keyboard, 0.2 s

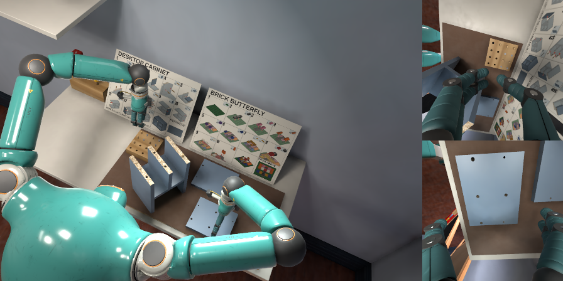R 203 1184 509, 0 100 0, 40 0 92, 126, tips 0 -87 138, 12 86 139, -12 86 139. L -133 1032 818, 0 100 -2, 23 2 97, 13, tips 0 16 146, 12 -15 147, -12 -15 146. Base. Camera 1284, 11 80 58, 99 -13 0

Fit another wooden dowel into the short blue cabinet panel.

L> a13 f49 w12 e4
